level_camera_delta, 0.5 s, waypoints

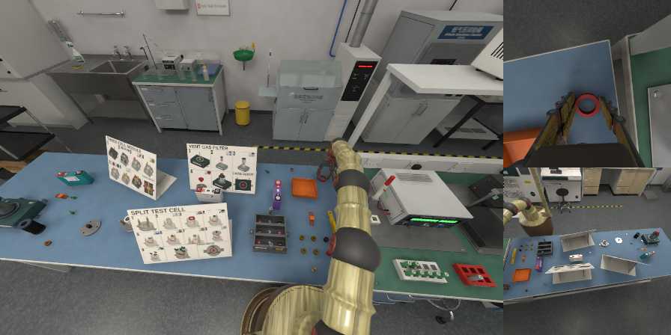R 485 895 710, 0 100 0, 97 -1 -22, 50. Base. Camera 918, 0 75 66, 100 0 0

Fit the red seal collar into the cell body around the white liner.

R474431482500500500489 B500500500
